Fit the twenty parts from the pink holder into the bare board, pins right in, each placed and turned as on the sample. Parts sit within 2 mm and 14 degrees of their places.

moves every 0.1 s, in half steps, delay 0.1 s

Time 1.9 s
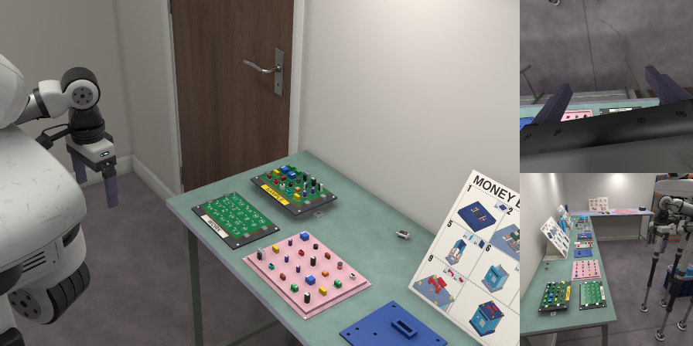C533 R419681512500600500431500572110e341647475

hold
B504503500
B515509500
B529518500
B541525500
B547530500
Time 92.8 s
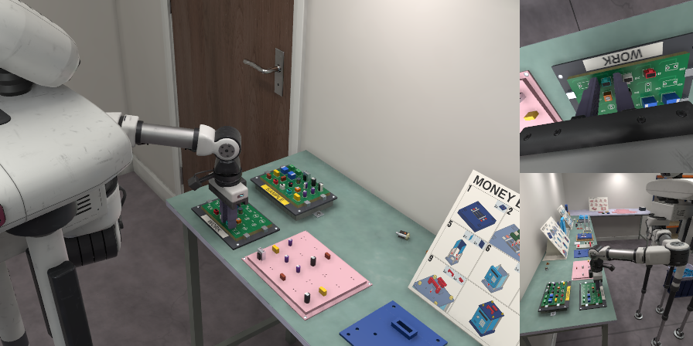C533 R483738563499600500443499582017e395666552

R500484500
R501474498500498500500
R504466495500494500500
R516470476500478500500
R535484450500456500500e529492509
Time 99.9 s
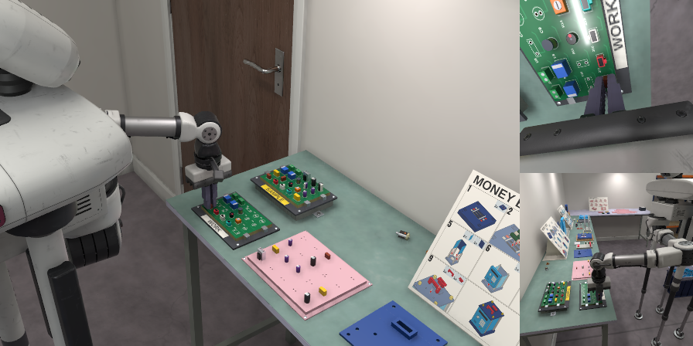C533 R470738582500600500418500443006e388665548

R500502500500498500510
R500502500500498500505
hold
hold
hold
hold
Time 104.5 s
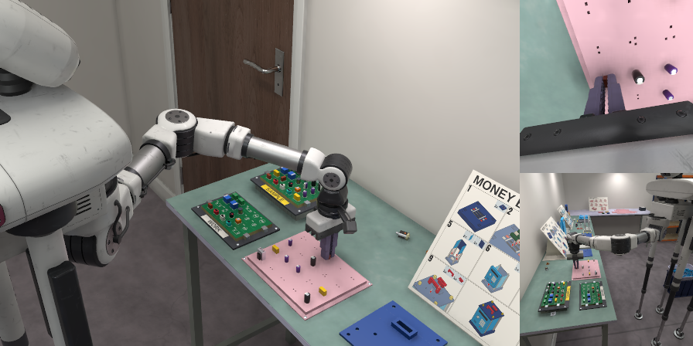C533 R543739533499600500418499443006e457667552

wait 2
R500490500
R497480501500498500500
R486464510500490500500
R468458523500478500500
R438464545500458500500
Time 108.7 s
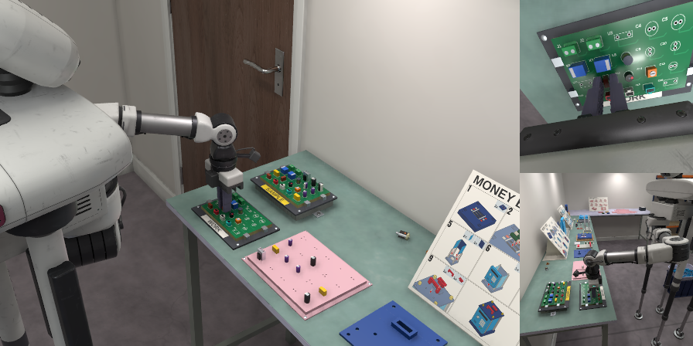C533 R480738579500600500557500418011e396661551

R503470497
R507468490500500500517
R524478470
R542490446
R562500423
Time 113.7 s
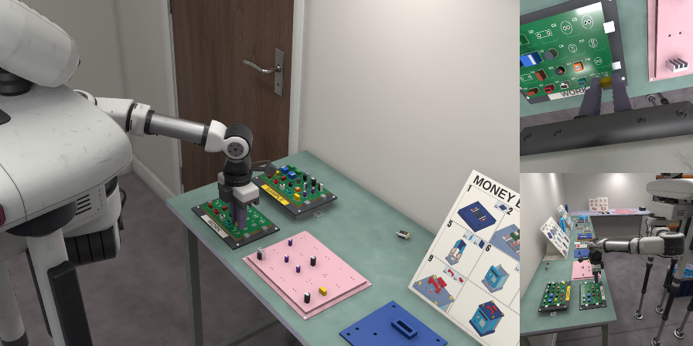C533 R489734556500600500557500418017e401656552

hold
hold
R500500500500502500500
hold
hold
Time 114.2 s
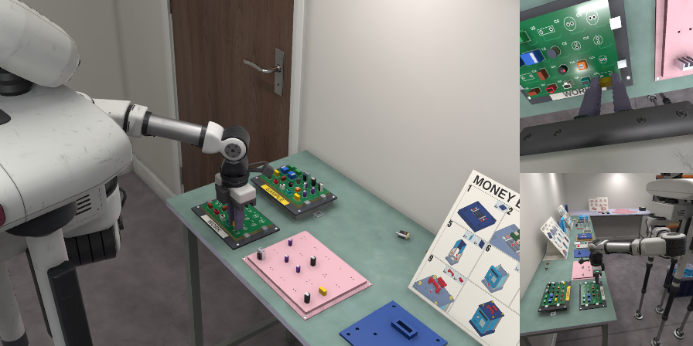C533 R488734556500600500557500417017e400656552

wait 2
R502506501
R502514501500498500500e501514503
R500516500
R500512500
R500508500
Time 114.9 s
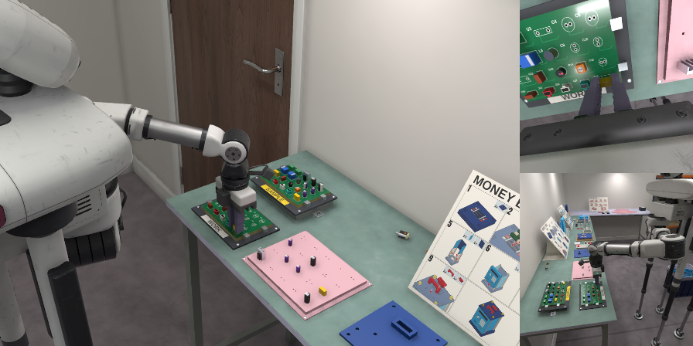C533 R488737556500600500557500418017e400659553

R500510500
hold
hold
R500502500500500500510
R500502500500500500505
hold
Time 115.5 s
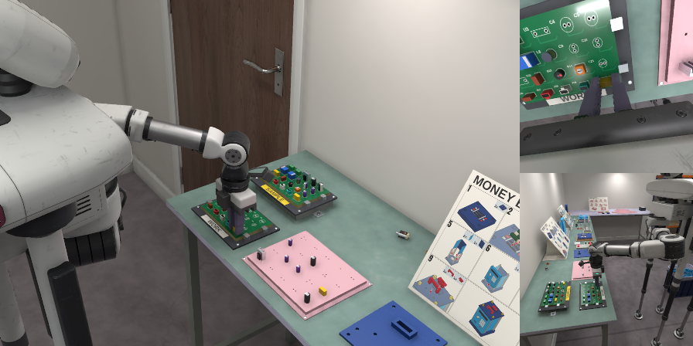C533 R488738556500600500557500418019e401659553

hold
hold
hold
R500498500
R500490500
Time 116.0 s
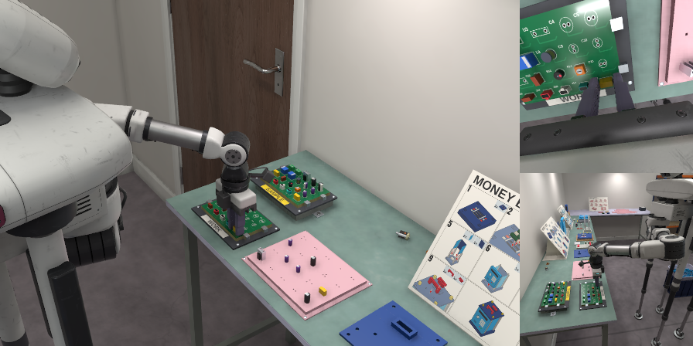C533 R488738556500600500557500418022e401659553

R500480500
R500470500
R504468495500500500506
R517478480
R535492461
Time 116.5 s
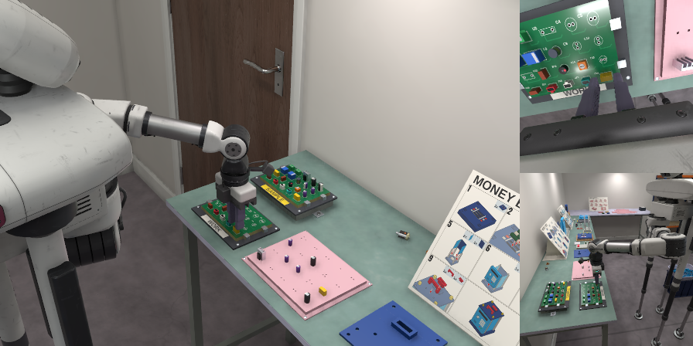C533 R489732556500600500557500418022e401656552

R556498440
R572500424
R580500412
R581500410
R581500410
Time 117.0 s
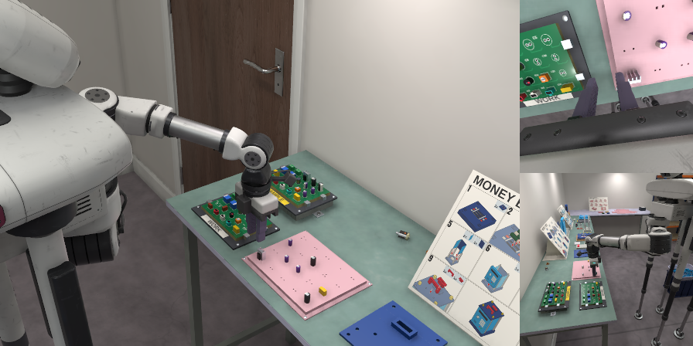C533 R505732538500600500557500418028e421655556

R583500411e607510500
R583500409500502500500
R583500411
R577500415
R573500422
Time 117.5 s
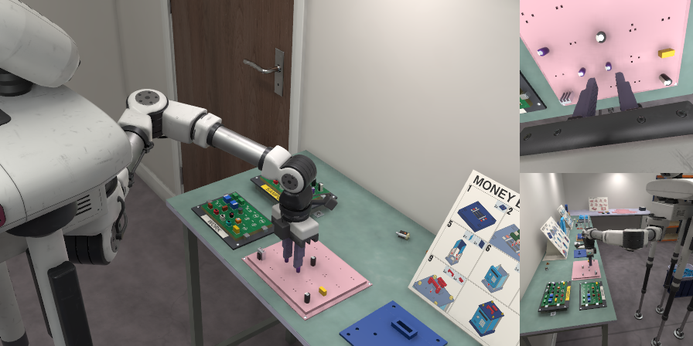C533 R526732515499600501557501418028e449656553

R558508436
R544514453
R525514472
R513508485
R504504495
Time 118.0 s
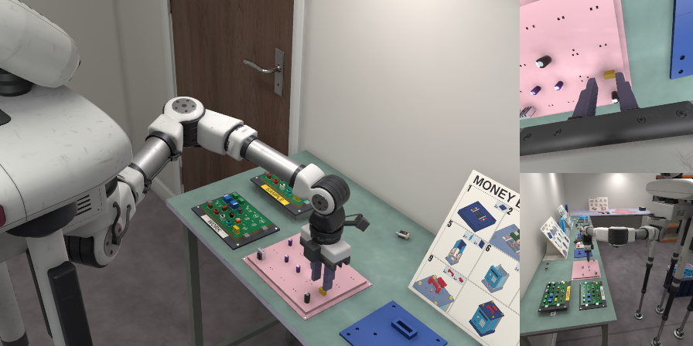C533 R538734503499600501557501418028e463658548

hold
hold
hold
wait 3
R500514500
R500524500
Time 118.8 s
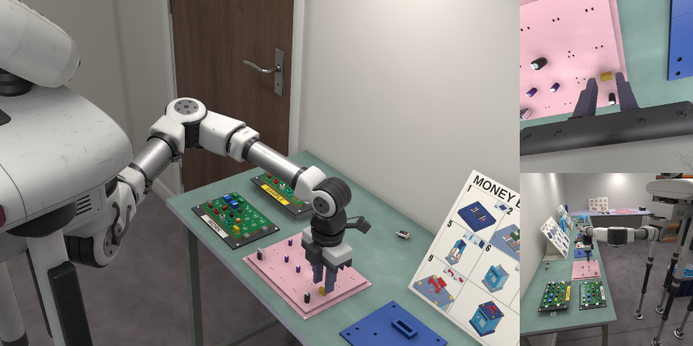C533 R538735502500600501557501418028e463659548

R500524500
R501516503
hold
R500502500
hold
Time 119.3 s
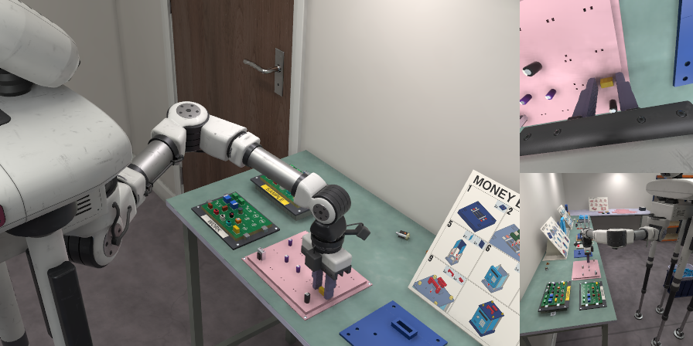C533 R538739502500600501557501418028e463661548

R500500500500500500472
R500500500
hold
hold
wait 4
R500490500
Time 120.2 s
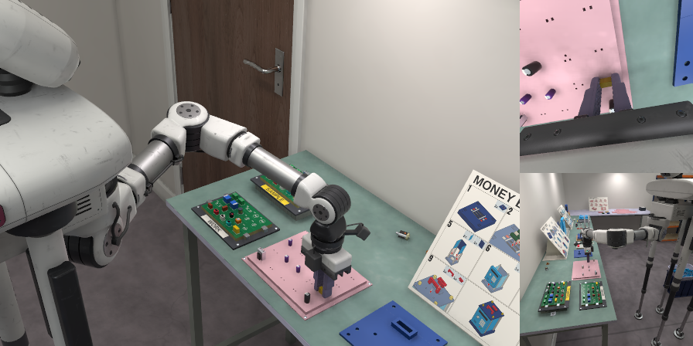C533 R538739502500600501557501418017e463661548

R497480501
R489464513
R476458530
R456464562
R438478585
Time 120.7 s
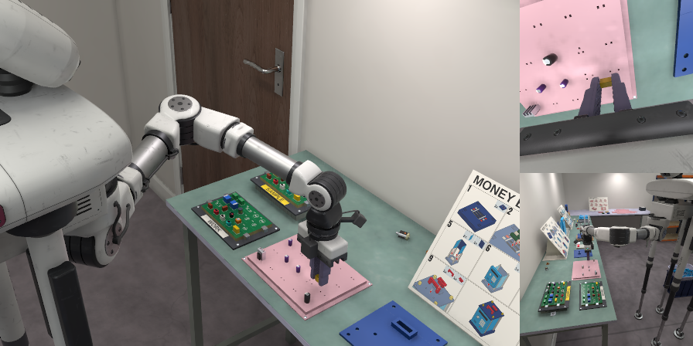C533 R533731509500600501556501417017e456656551

R425490600
R421496605
R420500607e388506515
R420502607
R420502607
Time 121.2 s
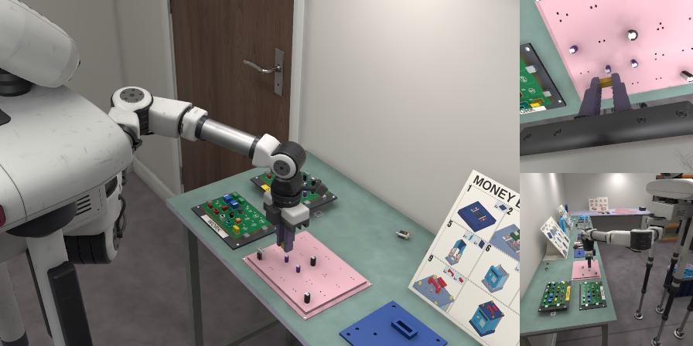C533 R514730535500600500557500418017e427656556

R420500607
R420500607
R420500607
R420500607
R423500606
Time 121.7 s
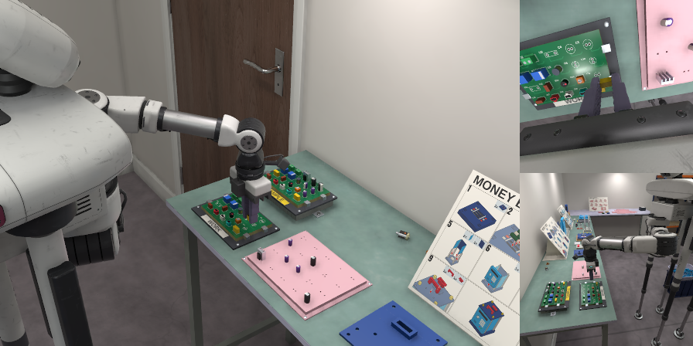C533 R493730562500600500557500418017e405656553

R427508601
R431514594
R443520576
R457520558
R475516534
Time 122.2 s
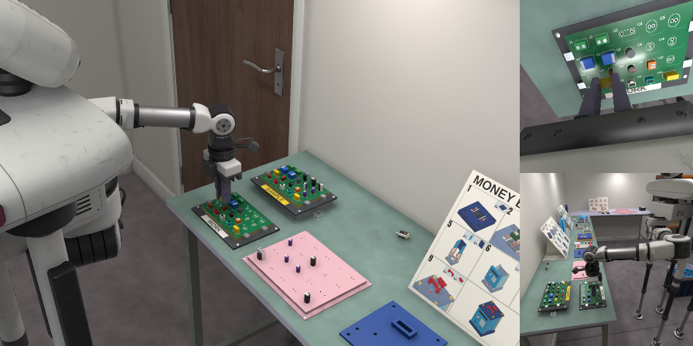C533 R477733584499600500557500418017e395659551

R488510517
R498504506
hold
hold
hold
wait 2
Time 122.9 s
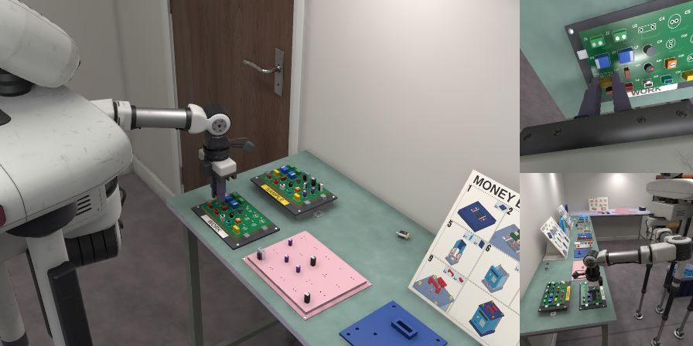C533 R475735586499600500557501418017e394660551

hold
R500506500
R500514500
R500516500
R500512500
R500510500
R500510500
